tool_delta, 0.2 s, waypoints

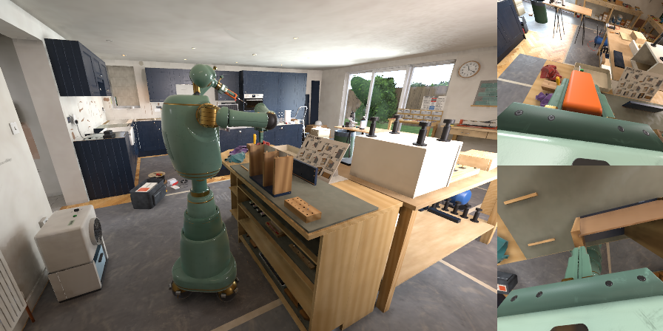R 84 302 1419, 0 100 0, 42 0 -91, 0. L -147 -9 1892, 78 48 40, 44 2 -90, 42. Base. Camera 1431, 0 32 95, 100 1 0

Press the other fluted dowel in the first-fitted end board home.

R500501514499499500505 L501500501500500500490 B500500500
